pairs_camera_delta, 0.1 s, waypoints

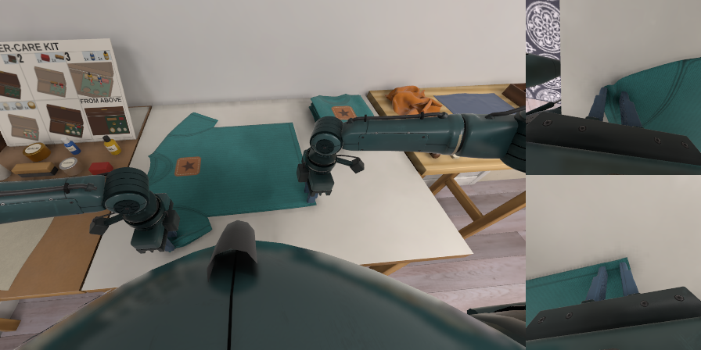R 129 52 598, 0 63 78, 9 78 -63, 23. L -222 156 519, 0 62 78, -9 -78 62, 24. Base. Head -6 52. Camera 1298, 0 -62 -78

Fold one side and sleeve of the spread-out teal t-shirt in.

R: position x=+0 y=+0 z=+0 rotation rx=+0.2 ry=-0.3 rz=-0.2 grip=-5 | L: position x=-1 y=+1 z=+1 rotation rx=-0.3 ry=-0.1 rz=-0.3 grip=-5 | base forward=+0 left=+0 turn_left=+0.0 | head pan=+0.6 tilt=-0.5
